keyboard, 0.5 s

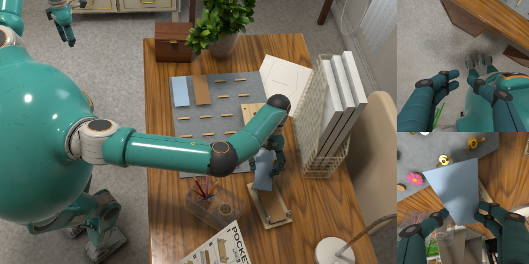R 274 1177 623, -7 88 -46, 96 -7 -28, 49, tips 0 -34 145, 12 36 147, -12 28 146. L -372 951 960, -1 100 0, 51 0 -86, 14, tips 0 16 146, 12 -14 147, -12 -14 147. Base. Camera 1271, 4 84 54, 100 -5 0

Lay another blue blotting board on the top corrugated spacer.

R> d22 s77 q22 x15
